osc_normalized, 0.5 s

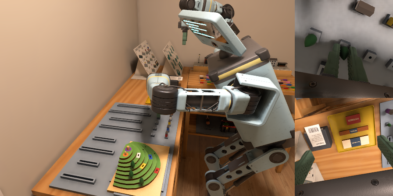R 352 -251 395, 0 0 -100, 0 100 0, 110. L 457 81 43, 1 -1 -100, -17 99 -1, 15. Base. Camera 288 1016 635, 21 -86 -46, -97 -23 -2

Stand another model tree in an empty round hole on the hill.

[0.000, 0.000, 0.000, 0.000, 0.000, 0.000, -1.00, 0.005, 0.154, 0.187, 0.000, 0.000, 0.000, 0.80, 0.000, 0.000, 0.000]
